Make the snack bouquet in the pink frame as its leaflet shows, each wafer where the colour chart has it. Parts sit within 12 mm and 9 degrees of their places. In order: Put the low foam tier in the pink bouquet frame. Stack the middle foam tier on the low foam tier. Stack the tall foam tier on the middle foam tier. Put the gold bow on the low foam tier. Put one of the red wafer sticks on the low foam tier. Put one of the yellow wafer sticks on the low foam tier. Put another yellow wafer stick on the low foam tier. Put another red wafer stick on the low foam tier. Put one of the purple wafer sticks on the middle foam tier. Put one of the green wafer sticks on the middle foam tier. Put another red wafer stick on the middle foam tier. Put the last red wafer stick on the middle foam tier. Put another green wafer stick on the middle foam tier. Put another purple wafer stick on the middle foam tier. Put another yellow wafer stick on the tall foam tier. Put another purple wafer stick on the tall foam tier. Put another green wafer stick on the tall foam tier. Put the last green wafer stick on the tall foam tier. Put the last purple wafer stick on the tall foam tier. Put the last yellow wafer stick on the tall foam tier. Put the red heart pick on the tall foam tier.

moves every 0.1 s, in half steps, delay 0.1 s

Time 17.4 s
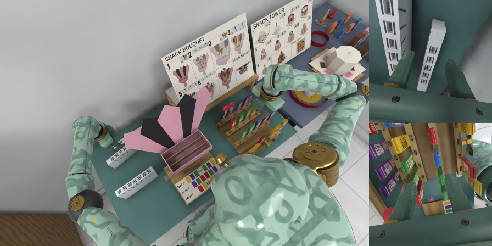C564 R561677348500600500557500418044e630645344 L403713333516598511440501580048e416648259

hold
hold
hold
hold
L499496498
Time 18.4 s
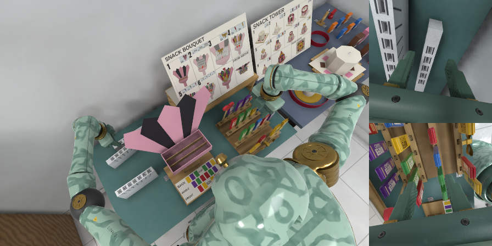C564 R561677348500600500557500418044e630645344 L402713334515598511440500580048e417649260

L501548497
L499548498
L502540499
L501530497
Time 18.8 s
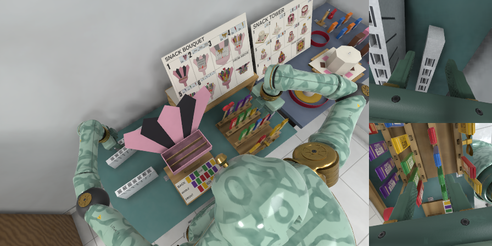C564 R561678348500600500557500418044e630645344 L402722333516598511440500580048e419654261

L499514498
Le501494502
L500498500
L500498500500502500473
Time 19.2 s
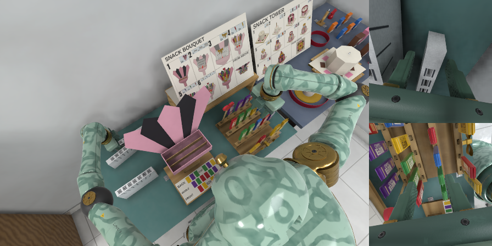C564 R561677348500600500557500418044e630645344 L402727333515598511440500580048e420656262

hold
hold
L502500499500500500496
hold
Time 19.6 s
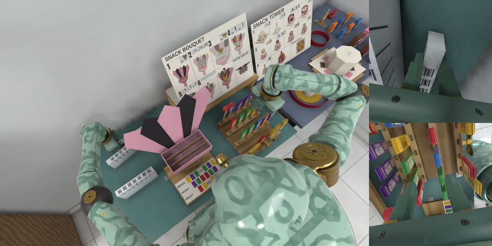C564 R561677348500600500557500418044e630645344 L402727333516598511441500580022e421656262

hold
hold
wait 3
L499472496
L495444491
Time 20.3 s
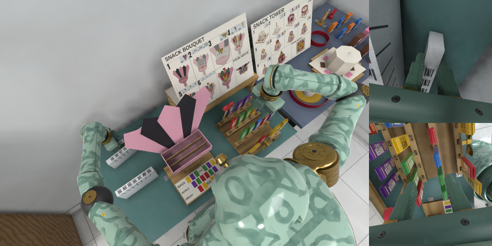C564 R561677348500600500557500418044e630645344 L403727333516598511441501580020e421656262

L486422477500498500500
L480412462
L477408453
L475408447e465448442
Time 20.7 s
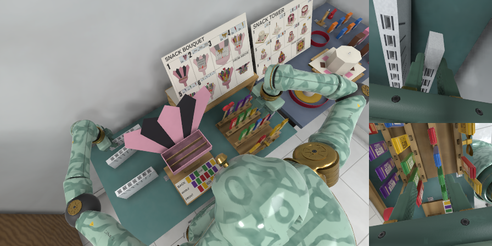C564 R561677348500600500557500418044e630645344 L400712329515598511440500580020e414648254

L479410441e469448436
L490414434
L506424425
L522436417499502498500
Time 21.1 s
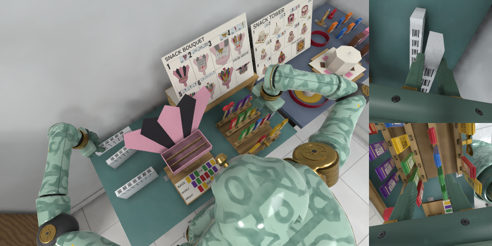C564 R561677348500600500557500418044e630645344 L396693316515598512440500580020e407637240

L538450415
L551462410499502498500
L560472410
L560474412499502498500
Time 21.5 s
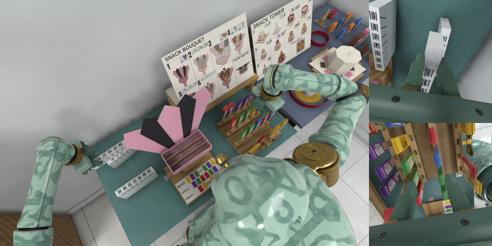C564 R561678348500600500557500418044e630645344 L403681298515598512440499580020e403632220

L560474412
L562476411497504499500
L563476415
L570476421
